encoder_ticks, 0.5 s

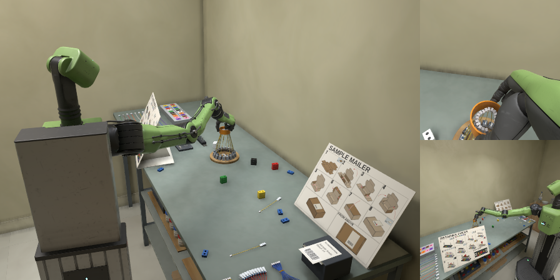R joints 60 42 37 -66 70, 631 -657 165, 43 2 -90, -3 -100 -4, 35, tips 15 13 124, 15 82 126, 6 44 69, -10 41 61. Torso joints 662. Base. Camera -1124 -184 913, 89 -20 -41, -22 -97 -1
2728,2521,2472,1297,2848,35,15,13,124,15,82,126,6,44,69,-10,41,61,662,0,0,2048

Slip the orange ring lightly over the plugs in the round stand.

2721,2516,2452,1322,2854,20,15,17,124,15,77,126,6,44,69,-10,41,61,662,0,0,2048
